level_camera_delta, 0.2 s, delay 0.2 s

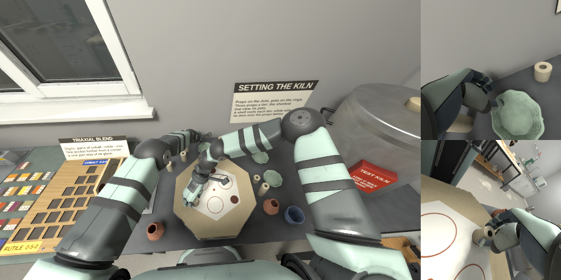R -62 590 190, 0 100 1, -66 0 -75, 27, tips 13 19 104, 18 58 106, 3 58 106, -10 51 102. L -50 646 557, 37 93 9, 31 -3 -95, 30, tips 12 -18 104, 18 -60 105, 3 -61 105, -10 -61 102. Base. Head -4 49. Camera 698, 0 75 66, 100 0 0

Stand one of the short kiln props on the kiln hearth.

R502474501499502500512t500493500i500508499m500507499r500509500 L500500500500500500501t500501500i500500500m500500500r500500500 B500500500
